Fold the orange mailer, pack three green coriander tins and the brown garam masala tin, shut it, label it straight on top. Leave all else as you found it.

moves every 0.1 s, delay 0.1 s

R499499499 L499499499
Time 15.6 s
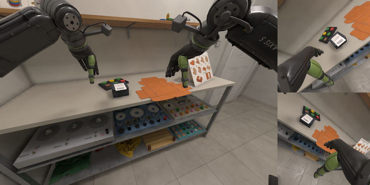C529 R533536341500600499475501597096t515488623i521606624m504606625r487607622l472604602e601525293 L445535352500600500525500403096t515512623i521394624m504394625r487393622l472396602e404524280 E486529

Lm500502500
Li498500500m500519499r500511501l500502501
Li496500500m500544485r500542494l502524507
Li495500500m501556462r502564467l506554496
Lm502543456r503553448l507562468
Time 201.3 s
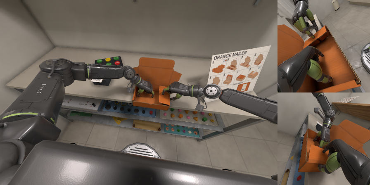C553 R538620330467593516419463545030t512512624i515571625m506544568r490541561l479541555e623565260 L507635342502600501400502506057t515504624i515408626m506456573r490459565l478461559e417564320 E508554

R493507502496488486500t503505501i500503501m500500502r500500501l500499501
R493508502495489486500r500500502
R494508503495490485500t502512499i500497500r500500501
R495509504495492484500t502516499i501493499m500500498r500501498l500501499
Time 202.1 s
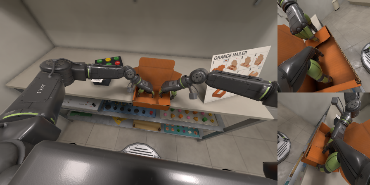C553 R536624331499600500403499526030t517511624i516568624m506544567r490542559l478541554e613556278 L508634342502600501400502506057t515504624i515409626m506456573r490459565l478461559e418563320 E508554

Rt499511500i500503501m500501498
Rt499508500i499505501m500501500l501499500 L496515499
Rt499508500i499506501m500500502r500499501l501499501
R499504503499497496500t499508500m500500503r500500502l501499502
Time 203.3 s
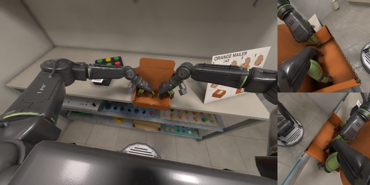C554 R540630332533594495407534515031t514516624i515579625m506544574r490541564l478540558e603552290 L508636342501600500400501506056t515503624i515407626m506456573r490459565l478461559e418564320 E508554

hold
Ri501499500l501499501
Rt501503500i501500500r500499501
Rt501505500
hold
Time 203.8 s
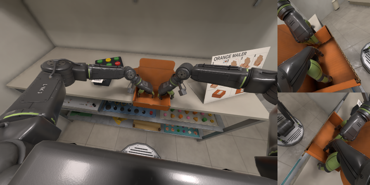C553 R540630332533594495407534514030t515516625i515580625m506544575r490541566l479539560e603552290 L508636342501600500400501506056t515503624i515407626m506456573r490459565l478461559e418564320 E508554

Rt500505500
Rt500504500
Rt500504500
Rt500504500
Rt500506499i500492500m500500499l500500499
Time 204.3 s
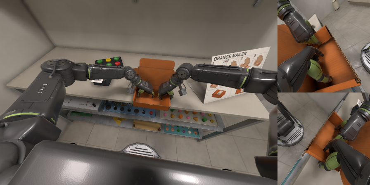C553 R540630332533594495407534514025t515522625i515580625m506544575r490540566l479539560e603552290 L508636342501600500400501506056t515503624i515407626m506456573r490459565l478461559e418564320 E508554

Rm500500498r500500498l500501498
Rt500507498i501491499m500500497
Rt500509498i501491499m500500497r500500497l500501498
Rt501511498i501491499r500501498
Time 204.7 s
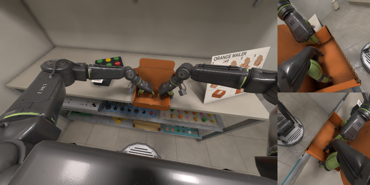C553 R540630332533594495407534514021t515524624i515576625m506544572r490540564l478540558e603552290 L508636342501600500400501506056t515503624i515407626m506456573r490459565l478461559e418564320 E508554

R499500501t501512498i501492499m500500498r500501498l501500498
Rt501513497i501491499m500500498r500501498
Rt501515496i501491498
R499500500500500499500t501516496i501491498m500500498l500500499
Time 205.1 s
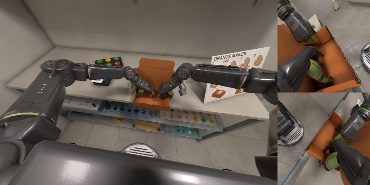C553 R540630332533594495407534514017t515525624i516571625m506544570r490541562l479540556e602552290 L508636342501600501400501506056t515504624i515408626m506456573r490459565l478461559e418564320 E508554

R500500500t501517495i501491498r500500499
R499501500499500498500t502518495i501491498l500500499
R499501500t502519495i501490498m500500499r500500499
R499501500t502519495i501490498r500501499l500501499
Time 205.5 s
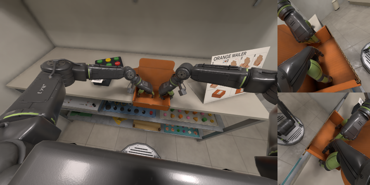C553 R541630332536593494408536514012t515528623i516567624m506544568r490541561l479540555e602552290 L508636342502600501400501506056t515504624i515408626m506456573r490459565l478461559e418564320 E508554

R500501500500500499500t502521494i501490498m500500499r500501498l500501499
Rt502522493i501490497
Rt502522493i501487497m500501499l501500499
Rt503523492i502486496
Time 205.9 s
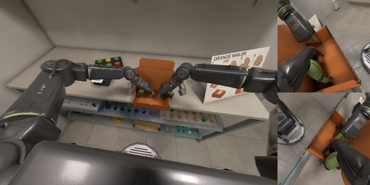C553 R542630332536593494408537515009t515531623i516565624m506544567r490542559l478541554e602551290 L508636342501600501400501506056t515504624i515408626m506456573r490459565l478461559e418564320 E508554

Rt503524491i502485495m500501499r500500499
Rt504525491i502484495m500500499l500500499
Rt504526490i502483494
Rt504527490i503482494m500500499r500501499
Rt504528489i503481494m500500499l500501499
Rt504529488i503480493r500501499
Rt504530487i503479492m500500499
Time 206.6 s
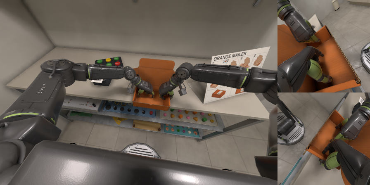C553 R542630332536593494408536515009t515531624i516565624m506544565r490543558l478542552e602551290 L508636342501600501400501506056t515504624i515408626m506456573r490459565l478461559e418564320 E508554

Rt504531487i503478492m500500499r499500499l500500499
hold
hold
hold
Rt505532486m500501499r500501499
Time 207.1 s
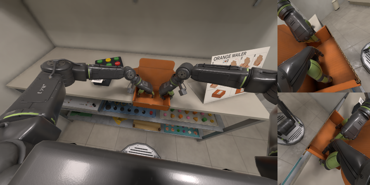C553 R542630332536593494408536515008t515531624i516564624m506544564r490543557l478542551e602551290 L508636342501600501400501506056t515504624i515408626m506456573r490459565l478461559e418564320 E508554

hold
hold
hold
hold
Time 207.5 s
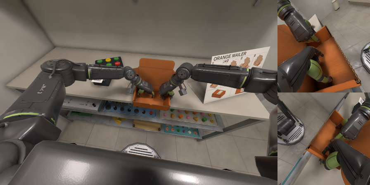C553 R542630332536593494408536515008t515531623i516564624m506545563r490543556l478542551e602551290 L508636342501600501400501506056t515504624i515408626m506456573r490459565l478461559e418564320 E508554

hold
hold
hold
hold
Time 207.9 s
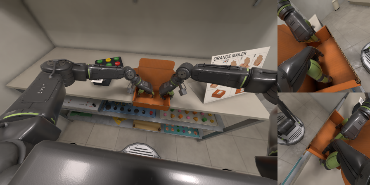C553 R542630332536593494408536515008t515532623i516563624m506545563r490543556l478542551e602551290 L508636342501600501400501506056t515504624i515408626m506456573r490459565l478461559e418564320 E508554

hold
R499501500501499506500
R500500500502499513500
R501500500502500516500
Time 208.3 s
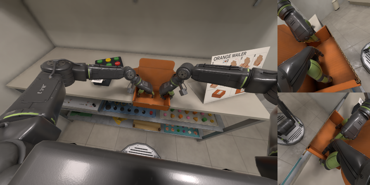C553 R542630332533594495407533514006t515532623i516562624m506545563r490543556l478542551e604552289 L508636342501600500400501506056t515504624i515408626m506456573r490459565l478461559e418564320 E508554

R501501500502500515500
R500503500502500510500t505528488
R498506500501500505500
R497508500
